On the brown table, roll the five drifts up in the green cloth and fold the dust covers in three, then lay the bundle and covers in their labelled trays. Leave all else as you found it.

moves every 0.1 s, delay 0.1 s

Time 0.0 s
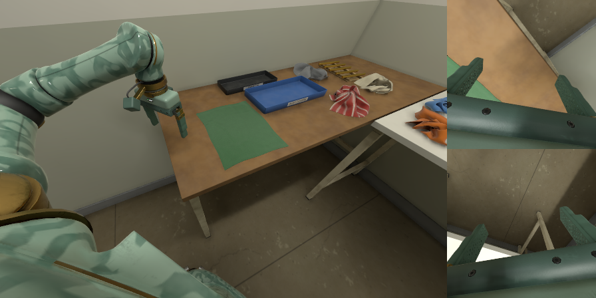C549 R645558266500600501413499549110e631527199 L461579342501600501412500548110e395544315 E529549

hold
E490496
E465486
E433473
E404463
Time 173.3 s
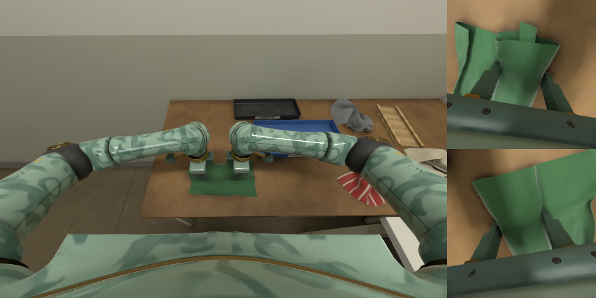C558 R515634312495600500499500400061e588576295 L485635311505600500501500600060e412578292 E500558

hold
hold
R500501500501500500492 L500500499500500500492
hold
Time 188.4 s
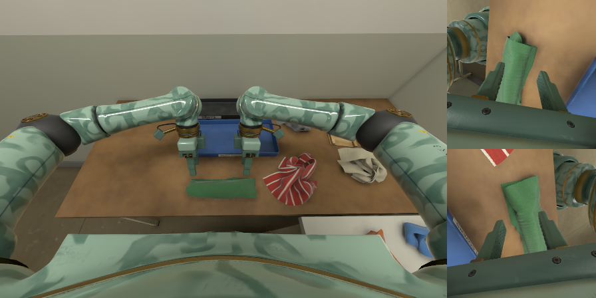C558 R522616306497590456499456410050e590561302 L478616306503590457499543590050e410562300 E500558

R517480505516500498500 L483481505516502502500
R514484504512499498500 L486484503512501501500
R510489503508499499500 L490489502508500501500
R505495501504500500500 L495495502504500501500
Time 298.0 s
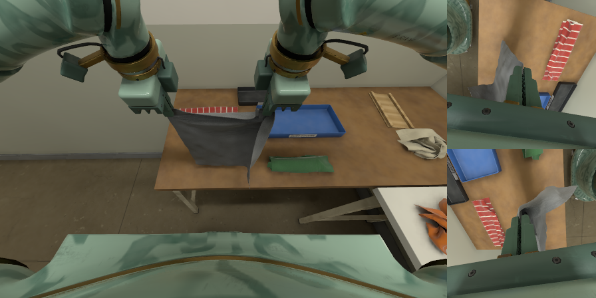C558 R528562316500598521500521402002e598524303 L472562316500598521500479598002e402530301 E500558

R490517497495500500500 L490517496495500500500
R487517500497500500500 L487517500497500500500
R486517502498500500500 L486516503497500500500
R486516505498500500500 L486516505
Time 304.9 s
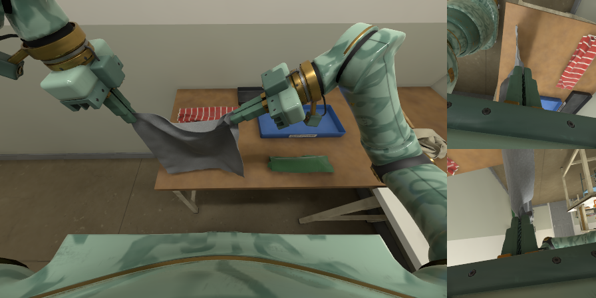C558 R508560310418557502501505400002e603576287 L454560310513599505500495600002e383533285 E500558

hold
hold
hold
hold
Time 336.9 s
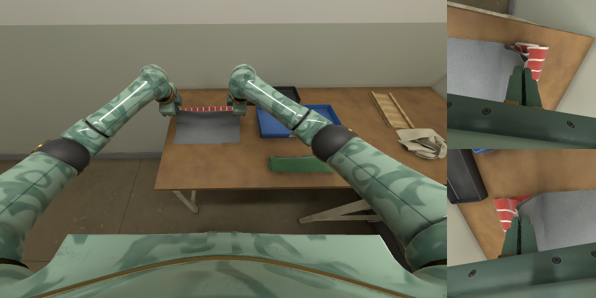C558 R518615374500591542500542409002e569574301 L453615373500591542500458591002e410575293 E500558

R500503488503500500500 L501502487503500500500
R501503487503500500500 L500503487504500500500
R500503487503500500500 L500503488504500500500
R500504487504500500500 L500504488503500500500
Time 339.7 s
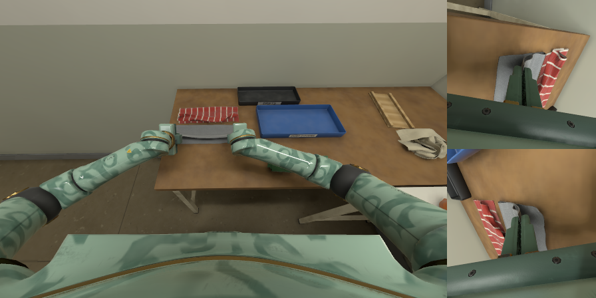C558 R518629351500573569501569427002e584591284 L453629351500572569500431572002e396588268 E500558

R500505496503500500510 L500505495503500500510
R500504495502500500505 L500504494503500500505
R500502495502501500507 L500502495502500499500
R500500496 L500501495501500499507
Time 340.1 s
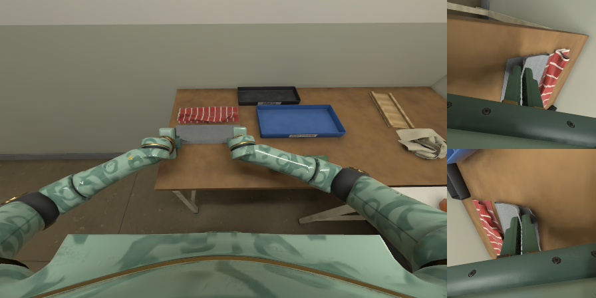C558 R518631350500570571500571430005e584593282 L453631349500569572500428569005e395589266 E500558

R500499495500500500508 L500499495500500500509
R500496492 L500496492
R500494488499500500500 L500495488499500500500
R500494486498500500500 L500494486498500500500
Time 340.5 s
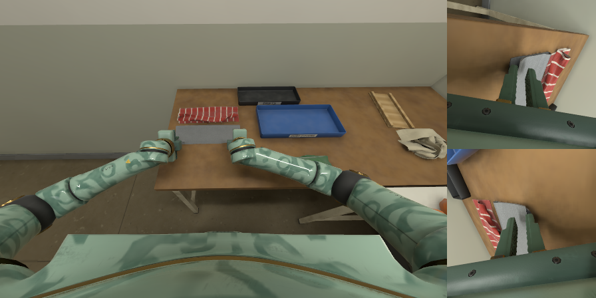C558 R518630347500570572500572430014e584594281 L453630346500569572500428569014e394589264 E500558

R500493486497500500503 L500493486497500500504
R500490487495500500500 L500489487495500500500
R500486488492500500504 L500485488492500500504
R500481491489500500500e494497505 L500481491489499500500
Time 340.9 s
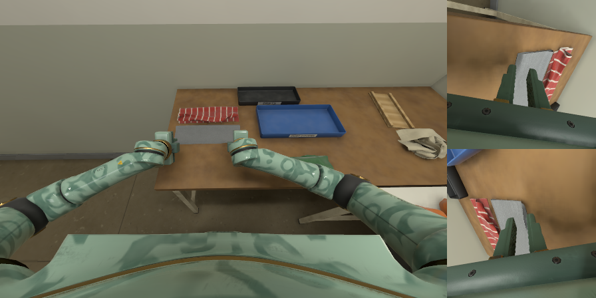C558 R518626341500574567500567426021e585595279 L453627340500574567499433574022e392588262 E500558

R500479492486501500504e490496508 L500479493486499500504
R500477493485501500500 L500478493485500500500
R500477492485500500504 L500477493485500500504
R499476492485500500500 L501476492485500500500
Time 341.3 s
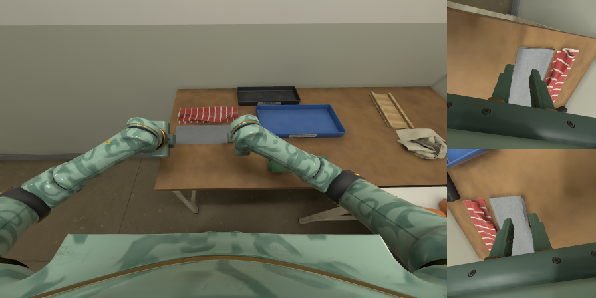C558 R518617337500587550500550413029e581594282 L453618336500586551499449586030e393585268 E500558

R499476493486500500503e489485520 L501476492485500500500
R500479494488500499500e501474527 L500478494487500500500
R501483495489500499500e508469527 L500482495489500500503
R501487496492501500500e508474520 L500487496492500500500
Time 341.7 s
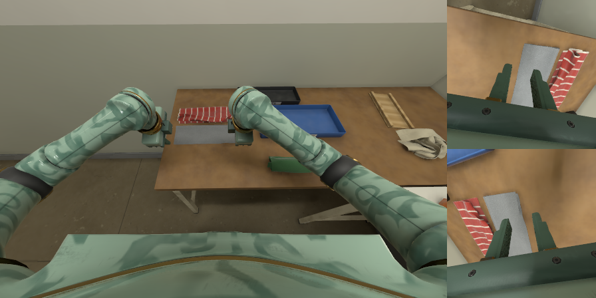C558 R518607334500595532501532405032e577588289 L453608333500595533499467595033e394578277 E500558

R501492497495501500500e506482512 L500492497495500500500
Re503491506
hold
hold
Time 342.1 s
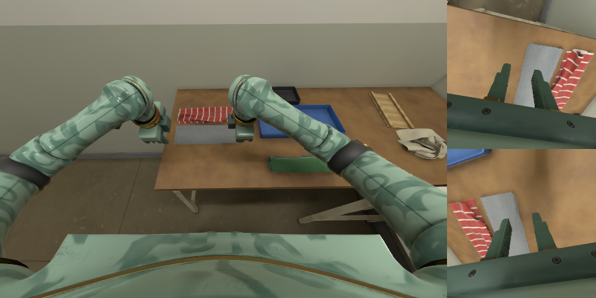C558 R518605333500597526500526403032e580580295 L453605332500596526499474596033e394574281 E500558

L500499500
hold
B502494500
B505485500
B508474500
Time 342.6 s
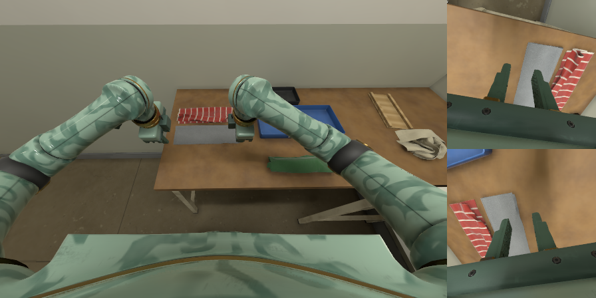C558 R518604333500597526500526403032e580580295 L454605333501596527499473596033e394574281 E500558

B511465500
B514456501
B516449501
B518444500
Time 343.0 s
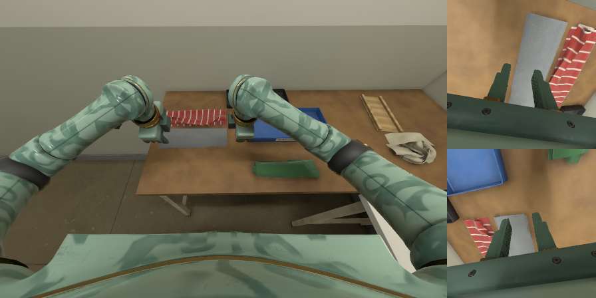C558 R518605333500597526500526403032e577580295 L453605332501596527499473596033e391574281 E500558

B519441500
B520439500
B520439500
B519441501
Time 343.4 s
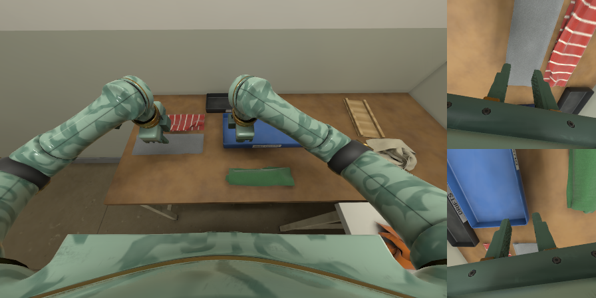C558 R518605333500597526500526403032e576580294 L453605332500596527499473596033e390574280 E500558

B517445501
B515450500
B513458500
R499499499 B511467500
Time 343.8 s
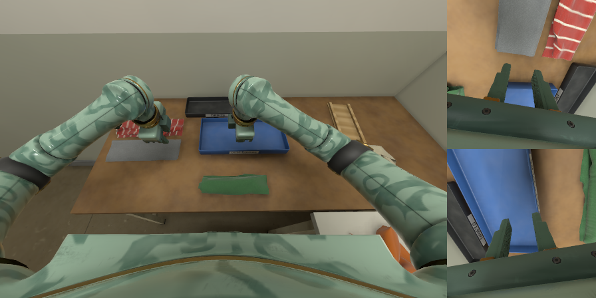C558 R518605333500597526500526403032e577580295 L453605332500596526499474596033e391574280 E500558

B508477500
B504488500
hold
hold
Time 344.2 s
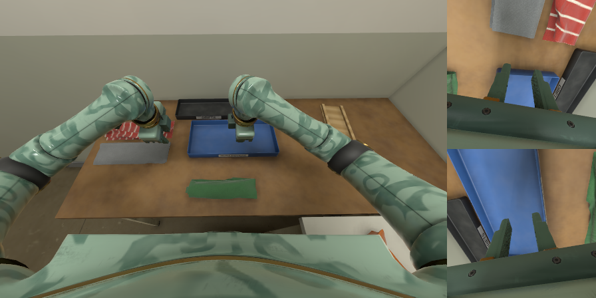C558 R518605333500597526500526403032e579580295 L453605332500596526499474596033e393574281 E500558

hold
hold
hold
hold
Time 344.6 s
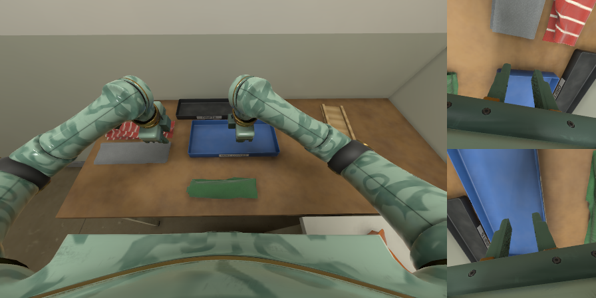C558 R518605333500597526500526403032e580580295 L453605332500596526499474596033e394574281 E500558

hold
R506500499499500500500
R513499498498500500503e515493500
R525499497497500500500e528486500
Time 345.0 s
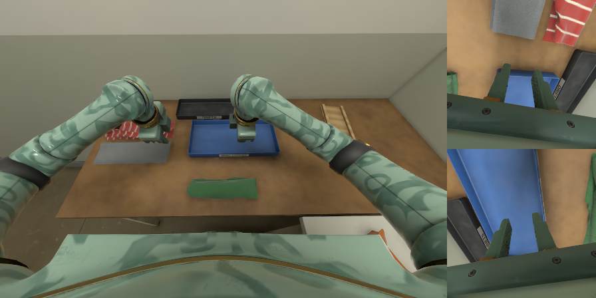C558 R520605332500597525500525403032e581580295 L453605332500596527499473596033e394574281 E500558

R536499496495500500503e536486496
R545499495494500500500
R550499494493500500500
R552499493492500500500
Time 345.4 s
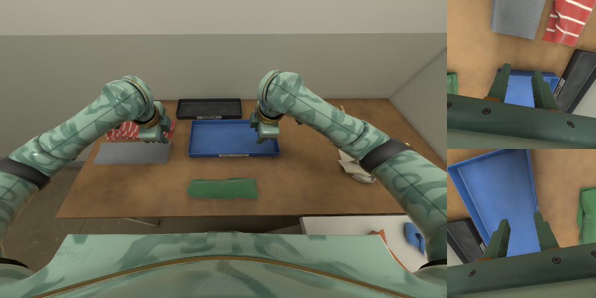C558 R536604331500598518500518402037e596575293 L453605332500596526499474596033e394574281 E500558

R553498494492500500503e536492478
R553499494492501500500e533493476
R553500494492501500500e530491476
R553501494493500500500e528491475
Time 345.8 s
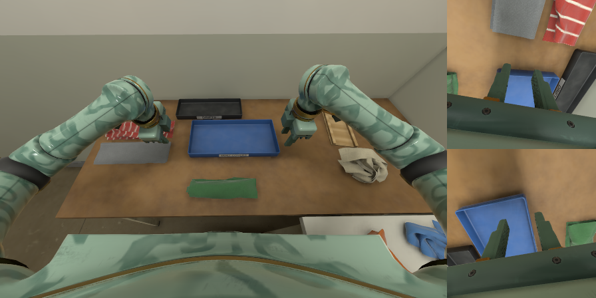C558 R560604328499600506500506400040e612571283 L453605332500596527499473596033e394574281 E500558

R552502494495500499500e525492475
R552505496497500499500e522495473
R552508497499500500503e519498471
R553510496e516498471
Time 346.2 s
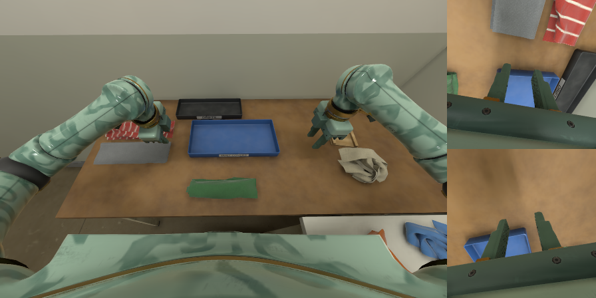C558 R583605326499600500500500400040e624568271 L453605332500596527499473596033e394574281 E500558

R552510496e514497473
R551510496e511497477
R550511497
R545509497
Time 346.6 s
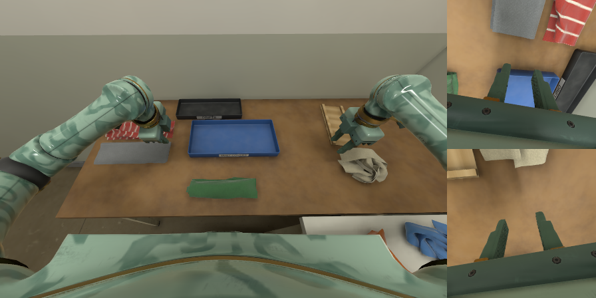C558 R606610325499600500500500400043e630567259 L453605332500596527499473596033e394574281 E500558

R539507497499500499500
R527505498
R516503499
R507501499
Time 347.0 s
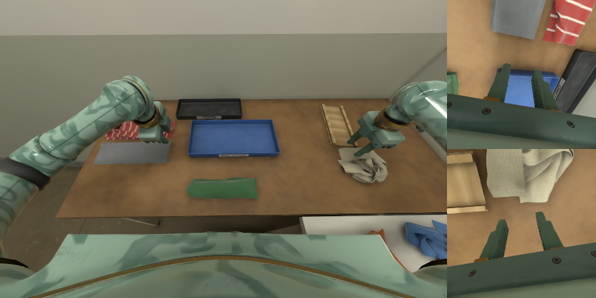C558 R621613324500600499500499400043e632565254 L453605332500596527499473596033e394574281 E500558

hold
hold
R499503499501501500500
R498507497501503500497
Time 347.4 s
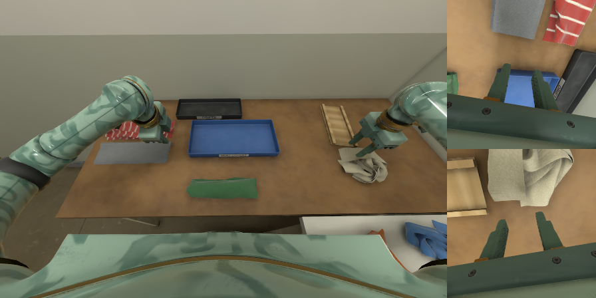C558 R622613324500600500500500400043e633565253 L453605332500596527499473596033e394574281 E500558

R497512494500505500500
R497516493500506500497e498509493
R496520491500507500500
R496522491500508500500
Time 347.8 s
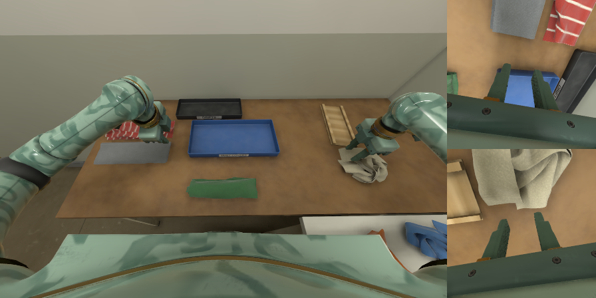C558 R621620322500600500492500400038e632567251 L453605332500596526499474596033e394574281 E500558

R497520492500507500500
R497518494500505500500
R498515496
R500512498
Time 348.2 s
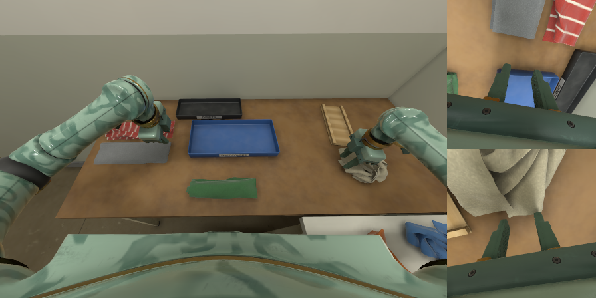C558 R620628319500600500483500401038e631571247 L453605332500596527499473596033e394574281 E500558

R501511499
R501509499
R500507500
R500504500
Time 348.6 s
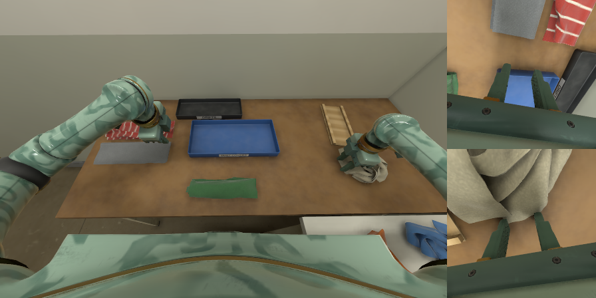C558 R620633319500600500483500401038e630573247 L453605332500596527499473596033e394574281 E500558

hold
R500500500500501500497
hold
hold
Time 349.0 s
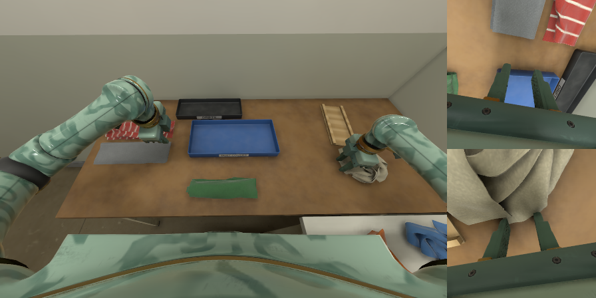C558 R620634319500600500482500402035e630574247 L453605332500596527499473596033e394574281 E500558

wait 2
R500500499
R500502499
R500503500500499500503
R500503499
R500503499500500500500
R500503499500500500497
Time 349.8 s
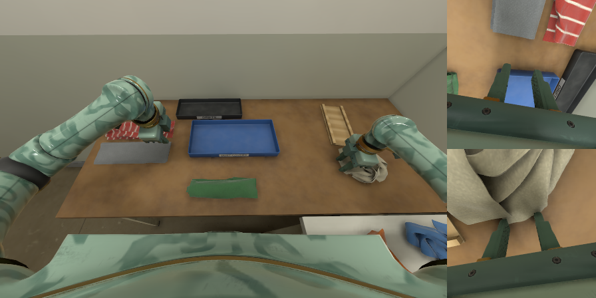C558 R620634319500600501483501401038e630574247 L453605332500596527499473596033e394574281 E500558

hold
R500503499
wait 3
R500499500500500500503
R500498499499500501500
